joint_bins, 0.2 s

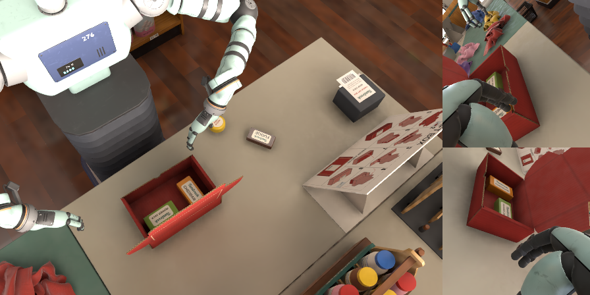R joints 15 67 -10 123 102 -77 5, 399 -267 141, 0 0 -100, 57 82 0, 54, tips 13 6 104, 18 73 105, 3 73 105. L joints 28 64 -32 124 101 -73 -8, 368 182 105, 1 0 -100, -22 98 0, 81, tips 13 9 104, 18 -88 105, 4 -88 105. Torso joints 255. Base. Camera 838 -93 1123, -35 27 -90, 59 81 1

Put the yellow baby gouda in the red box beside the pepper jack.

128 128 128 128 128 128 128 171 128 128 128 128 128 128 128 128 128 120 140 134 123 160 121 82 255 128 128 128 128 128 128 128 128 128 128 128 128 128
